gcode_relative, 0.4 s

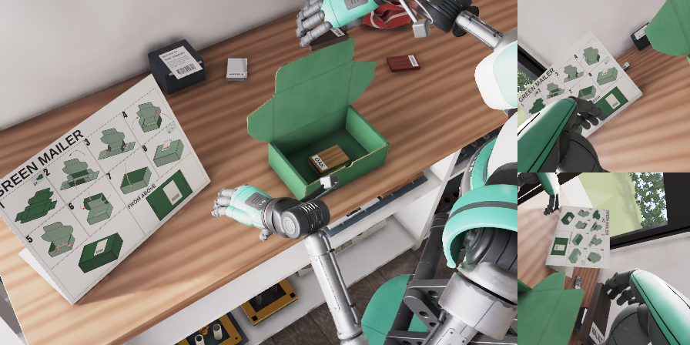R 475 -78 1235, 44 -27 -85, 63 78 8, 77, tips 11 1 124, 22 95 125, 4 91 125, -13 88 121, -27 90 108. L 484 248 1008, 24 -5 -97, -94 25 -24, 79, tips 15 0 124, 21 -94 125, 4 -94 125, -12 -95 122, -28 -96 107. Base. Camera 177 779 1924, 29 -55 -78, -89 -46 -1

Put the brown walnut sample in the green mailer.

T1 G91 G1 X-39.7 Y24.1 Z-86.6 A0.1 B0.1 C3.8 S62.2
T2 G91 G1 X0.0 Y0.0 Z0.0 A0.0 B0.0 C0.0 S79.6
